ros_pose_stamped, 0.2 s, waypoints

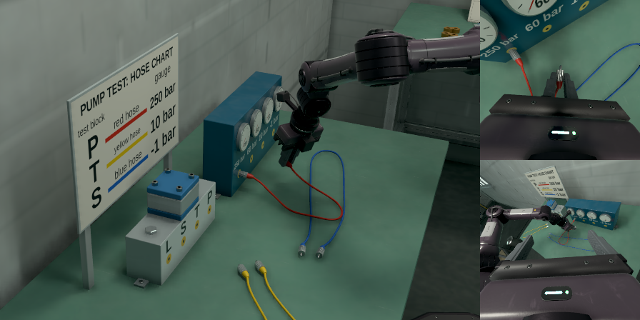R 361 -60 514, 44 75 -50, 66 -64 -38, 110. L 540 223 79, 34 -17 -93, -45 -89 0, 14. Base. Camera -76 1661 887, 41 -79 -46, -88 -48 4
right_pose: {position: {x: 0.3613, y: -0.0598, z: 0.5135}, orientation: {x: -0.829, y: -0.250, z: -0.368, w: 0.340}}
right_gripper: {position: 0.1100}
left_pose: {position: {x: 0.5398, y: 0.2230, z: 0.0788}, orientation: {x: 0.954, y: -0.230, z: 0.188, w: 0.045}}
left_gripper: {position: 0.0143}
base: {forward: 0.0000, left: 0.0000, turn_left: 0.000}

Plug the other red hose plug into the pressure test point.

right_pose: {position: {x: 0.3613, y: -0.0598, z: 0.5135}, orientation: {x: -0.828, y: -0.250, z: -0.369, w: 0.340}}
left_pose: {position: {x: 0.5317, y: 0.3211, z: 0.0788}, orientation: {x: 0.975, y: -0.112, z: 0.192, w: 0.023}}
left_gripper: {position: 0.0000}
base: {forward: -0.0004, left: 0.0000, turn_left: 0.000}
